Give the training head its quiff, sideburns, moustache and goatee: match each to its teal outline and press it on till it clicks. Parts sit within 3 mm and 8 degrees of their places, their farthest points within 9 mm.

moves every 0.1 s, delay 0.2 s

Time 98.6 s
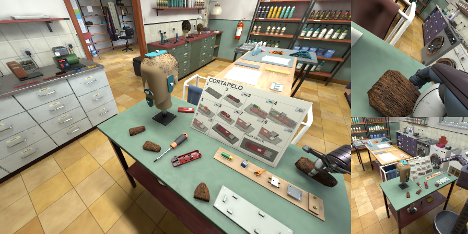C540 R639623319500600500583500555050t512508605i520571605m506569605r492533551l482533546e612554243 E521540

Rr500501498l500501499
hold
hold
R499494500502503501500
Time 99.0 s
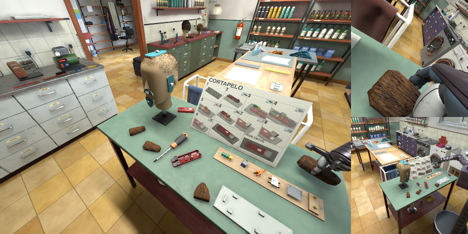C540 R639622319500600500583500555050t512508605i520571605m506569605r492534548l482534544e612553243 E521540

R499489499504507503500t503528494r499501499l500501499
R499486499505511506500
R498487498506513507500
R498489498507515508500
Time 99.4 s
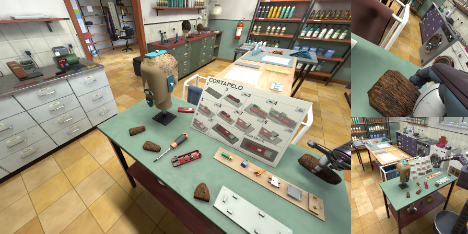C540 R639618319495600504588502548050t513508605i520571605m506569605r492535547l482535543e612552242 E521540

R498492498508515509500
R498493498508516509500
R497494498507516509500
R497495498507516509500
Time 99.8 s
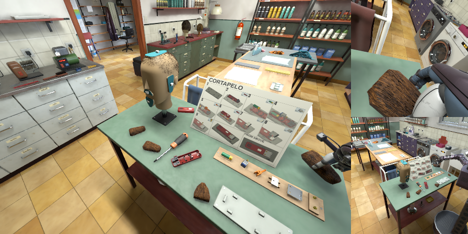C540 R639615319486597517595509529050t513508604i520571605m506569605r491535547l482535543e613552239 E521540

R497495498507516509500
R498495498507516509500
R498495498507516509500
R498494498507516509500
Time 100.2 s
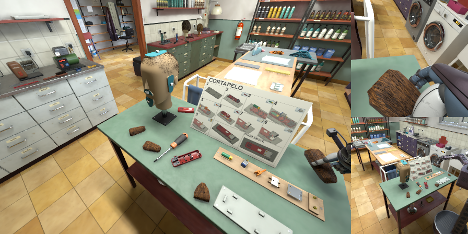C540 R638613319478593531598520508050t513508604i520571605m506569605r491535547l482535543e614552238 E521540

R497494497506516509500
R497493498506514508500
R497494498505512507500
R498494499503509505500
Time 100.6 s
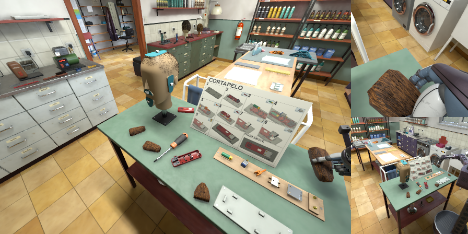C540 R637611319475586544594533489050t513508604i520571605m506569605r491535547l482535543e614552236 E521540

R498495499502506504500t501528495m499486496r500501499
R498496500
R498498499501501500500
hold
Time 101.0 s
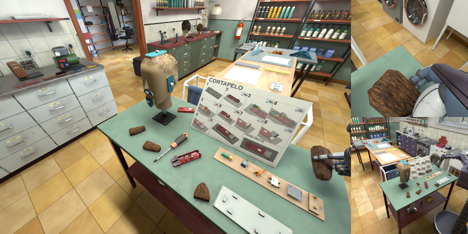C540 R637609318475583549590539481050t512507604i520571605m505569605r491536547l482535543e614552235 E521540

hold
hold
R499498500e500496502
R499495500e500493502
R499490499e500489502
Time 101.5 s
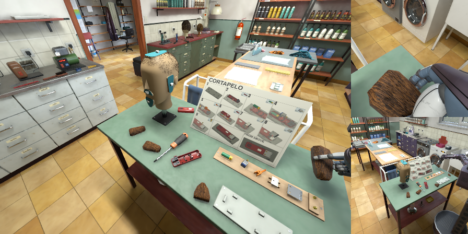C540 R637609318475583550590538481050t512507604i520571605m505569605r491536547l482535543e614551235 E521540

R498486499e500486500
R498480499e500481499
R498475500e500478500
R499472499e501477499
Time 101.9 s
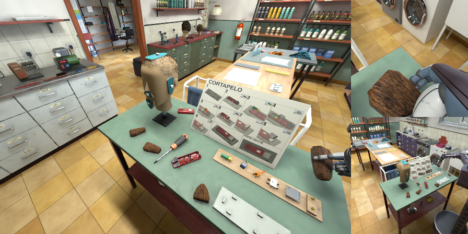C540 R637609318475583550590538481050t512507604i520571605m505569605r491536547l482535543e614549235 E521540

R499473499e500477499
R499476499e501479499
R498477500e500479500
R499478500e500480500
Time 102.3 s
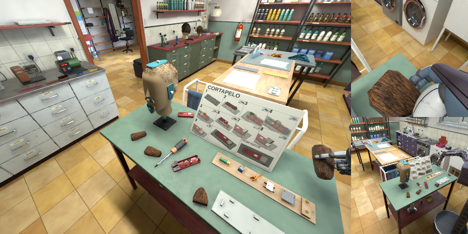C540 R637607318475583550590538481050t512507604i520571605m505569605r491536547l482535543e614549235 E521540

R499481500e500482500
R499482499e501482499
R498479499e501479499
R498476500e500477500
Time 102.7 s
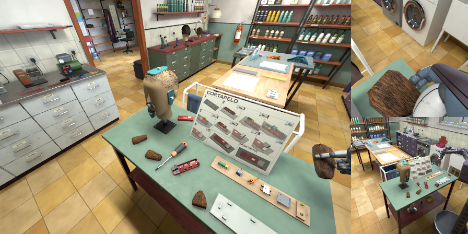C540 R637607318475583550590538481050t512507604i520571605m505569605r491536547l482535543e614549235 E521540

R498477500e500478500
R499475499e501477499
R499474499e500476499
R499478499e500479500
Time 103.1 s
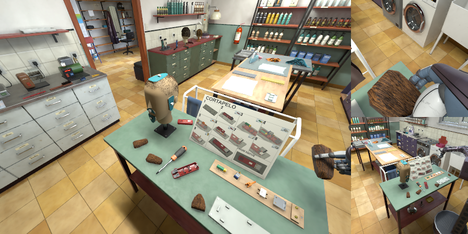C540 R637608319475583550591538481050t512507604i520571605m505569605r491536547l482535543e614549235 E521540

R498481500e500483500
R498483500e500484500
R498482500e500483500
R499481499e501482499
